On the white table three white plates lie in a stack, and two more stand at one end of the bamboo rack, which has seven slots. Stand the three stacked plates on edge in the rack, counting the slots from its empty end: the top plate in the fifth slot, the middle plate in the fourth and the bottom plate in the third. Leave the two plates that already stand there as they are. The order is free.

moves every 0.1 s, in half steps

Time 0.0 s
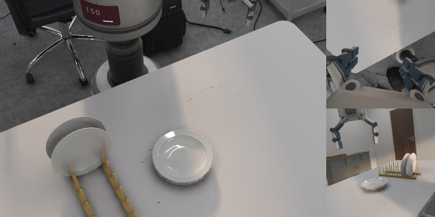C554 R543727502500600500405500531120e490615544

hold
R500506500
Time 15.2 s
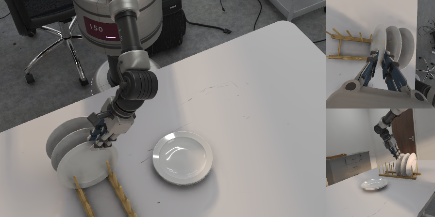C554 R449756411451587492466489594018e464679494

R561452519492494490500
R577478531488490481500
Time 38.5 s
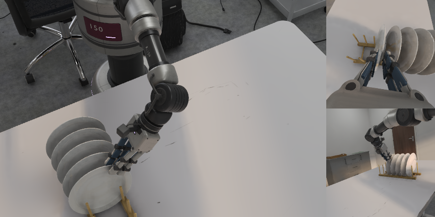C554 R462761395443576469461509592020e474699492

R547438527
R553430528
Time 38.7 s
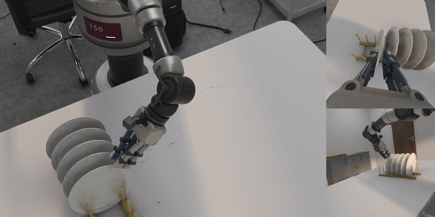C554 R467755397443576469461509592020e476692494

R552430530
R544444524
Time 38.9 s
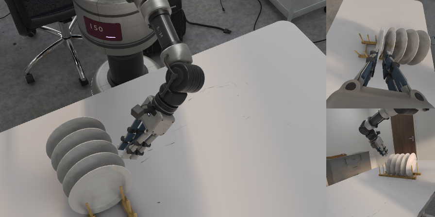C554 R472747400443576468461509592020e479686496

R529460518
R515480509
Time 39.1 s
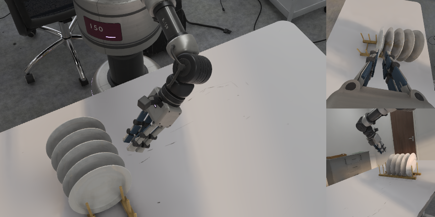C554 R476743402443576468461509592020e481683497

R505492503
hold
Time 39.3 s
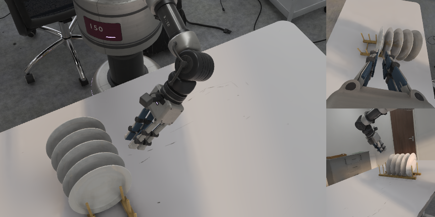C554 R476742403443576469461509592020e481683498

hold
hold
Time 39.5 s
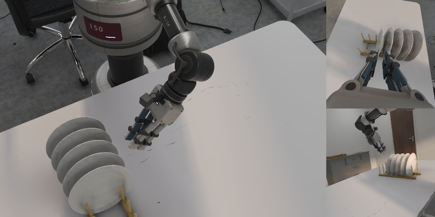C554 R476742403443576469461509592020e481683498

hold
hold
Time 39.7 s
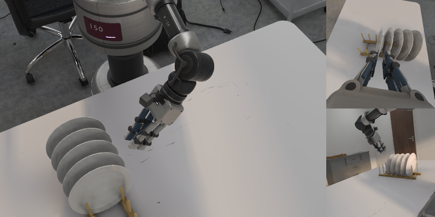C554 R476742403443576469461509592020e481683498

hold
hold
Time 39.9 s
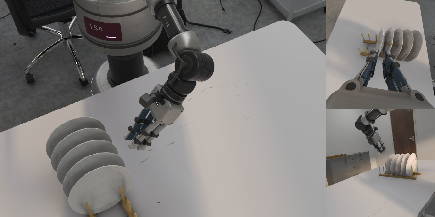C554 R476742403443576469461509592020e481683498

hold
hold
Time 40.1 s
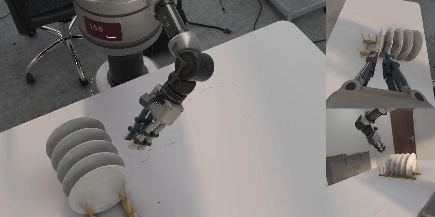C554 R476742403443576469461509592020e481683498

done
